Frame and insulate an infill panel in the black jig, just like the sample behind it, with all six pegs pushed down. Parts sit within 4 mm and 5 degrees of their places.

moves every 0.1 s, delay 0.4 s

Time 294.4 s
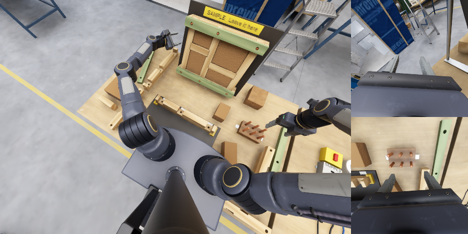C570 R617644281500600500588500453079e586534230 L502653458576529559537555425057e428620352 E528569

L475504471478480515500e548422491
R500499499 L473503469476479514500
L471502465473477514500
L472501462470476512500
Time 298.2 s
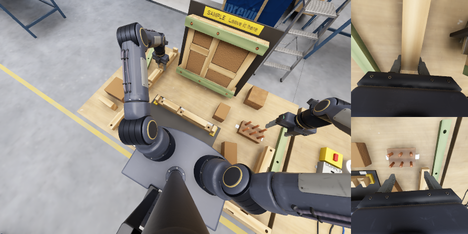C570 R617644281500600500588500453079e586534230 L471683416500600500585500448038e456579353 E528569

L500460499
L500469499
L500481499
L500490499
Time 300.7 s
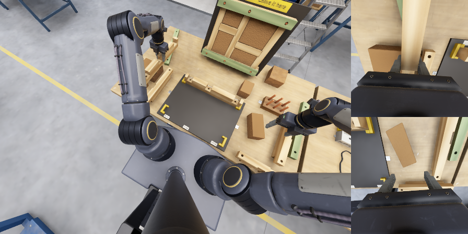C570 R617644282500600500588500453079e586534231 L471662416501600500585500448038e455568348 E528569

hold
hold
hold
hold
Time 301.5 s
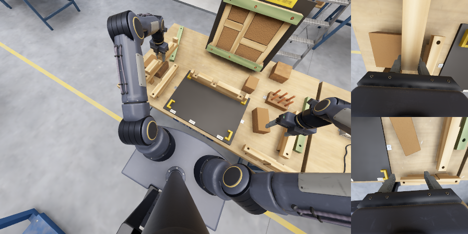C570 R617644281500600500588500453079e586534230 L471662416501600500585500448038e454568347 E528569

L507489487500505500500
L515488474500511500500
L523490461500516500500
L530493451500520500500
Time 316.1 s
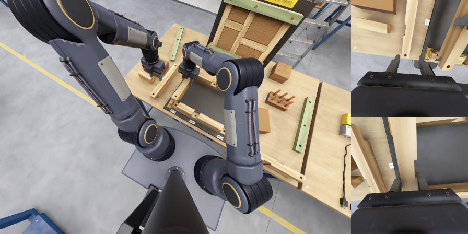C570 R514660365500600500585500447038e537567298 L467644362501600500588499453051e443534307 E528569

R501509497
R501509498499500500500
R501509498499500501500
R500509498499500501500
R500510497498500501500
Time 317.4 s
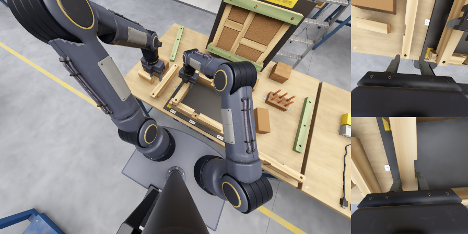C570 R514671365499600497585499448038e537573302 L467644361501600500588499453051e443533307 E528569

R501506499
R501508499
R500510498
R500511498
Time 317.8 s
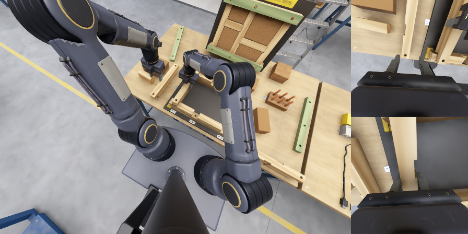C570 R515672365500600499585500447038e537573302 L468644362501600500588499453051e444534307 E528569

R500511498
R500506498
hold
hold
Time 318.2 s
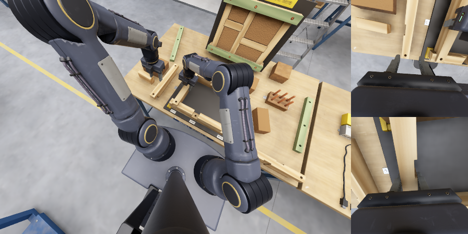C570 R514677365500600499585500447038e536576303 L467644362501600500588499453051e443534307 E528569

R501500498500500500513
hold
hold
hold
R500498499
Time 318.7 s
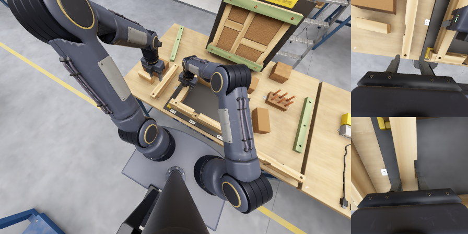C570 R514679365500600500585500447038e536576303 L467644362501600500588499453051e443533307 E528569

R500492499
R500484499500500500506
R500476499
R502471497500499500500 L501499499500500500506
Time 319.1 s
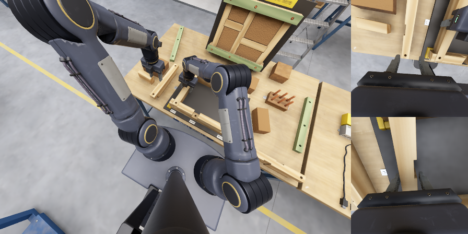C570 R515679365500600499585500447051e536576303 L467644362501600500588499453051e443534307 E528569

R512472486500495500500 L503502504
R525474473500490500500 L506507511500501500500
R538482460500485500500e534460477 L510515522500502501500
R545490453500483500500e539463475 L514523533500503501500
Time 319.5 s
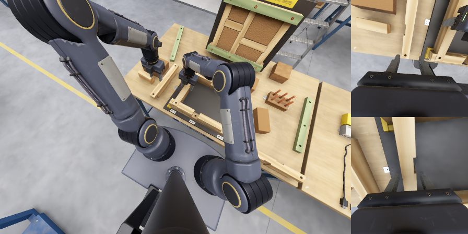C570 R515670365500600499585500448057e537571301 L468644362501600500588499453051e444534307 E528569

R549495448500481500500e540467472 L517531540500503500500
R550497447500481499500e539472471 L517535539500503500500
R548498448500481499500e538477471 L511532527501502500500
R548498449499481500500e537480469 L507527515
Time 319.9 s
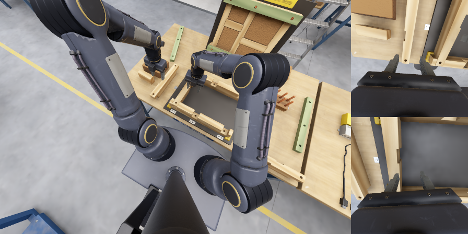C570 R528663350500600500594500465057e549556292 L471650371500600500587500451057e449538318 E528569

R549498448499481500500e536483467 L503521505501501499500
R550498447500481500500 L501515501
R549497448500481500500 L500507499
R548498449500481499500
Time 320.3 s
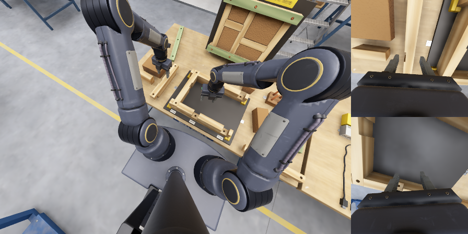C570 R548662329500600500600500492057e565545278 L476664383500600499585500448057e455549332 E528569

R548498449499481499500
R548498449499481500500
R549498448500481500500
R548498448500481500500
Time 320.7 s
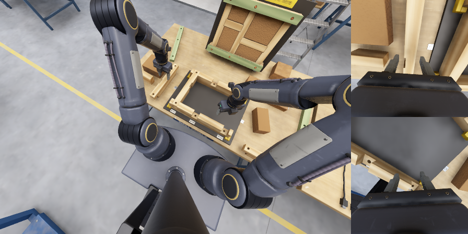C570 R568661307500600501598500520057e579539262 L476668384501600499585499447057e455551335 E528569

R548498449500481499500
R547498450499481499500
R548498449499480499500
R548498448499480500500
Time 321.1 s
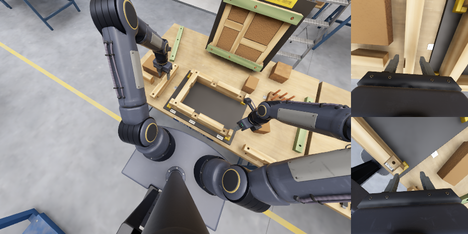C570 R588661285500600501589500546057e588536242 L476668384501600500585499447057e455551335 E528569

R549500448500480500500
R547502451500481499500
R539509459500484499500
R530516468500488500500
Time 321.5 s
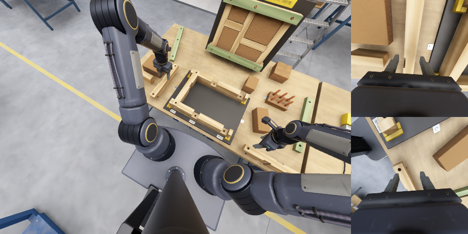C570 R608660264500600500572500569057e589535226 L476668384501600500585499447057e455551335 E528569

R516518482499493500500
R506515493
R500508499
hold
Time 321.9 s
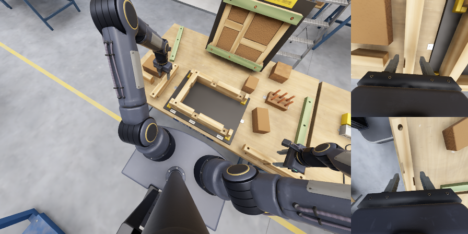C570 R623663248500600501556500583057e591537221 L476668384501600500585499447057e455551336 E528569

hold
hold
hold
hold
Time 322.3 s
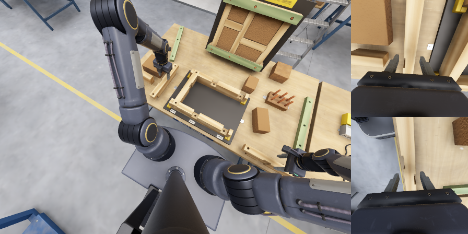C570 R626668245500600500553500585057e597540222 L476668384501600500585499447057e455551335 E528569

R499500500
hold
R499500500
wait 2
L500507499
L500515499
L499524499
L499528500501500501500
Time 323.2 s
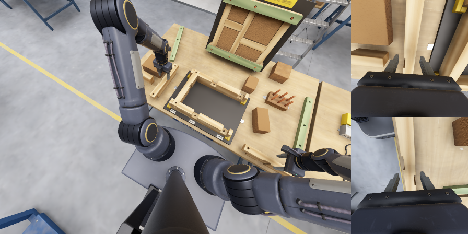C570 R626668245500600500553500585057e597540223 L476668384501600500585499447057e455551335 E528569

L500526499
L501516499500500500469
L499507499
R499499499
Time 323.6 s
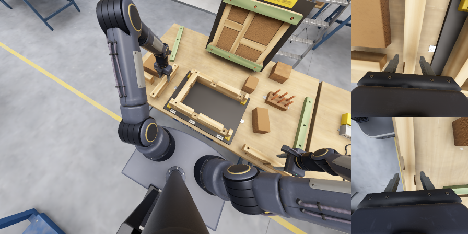C570 R626668245500600500553500585057e597540223 L476677384500600500585500447057e458556340 E528569

hold
hold
hold
L500498499500500500490
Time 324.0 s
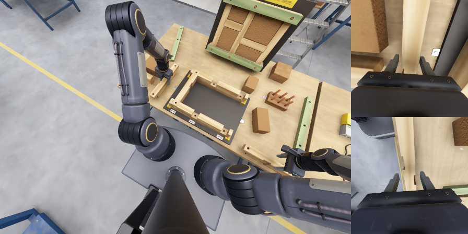C570 R626668245500600500553500585057e597540223 L477682384500600500585500447053e459559342 E528569

L500492499500500500490
L500482499500500500490
L504467496
L511455492e494474477
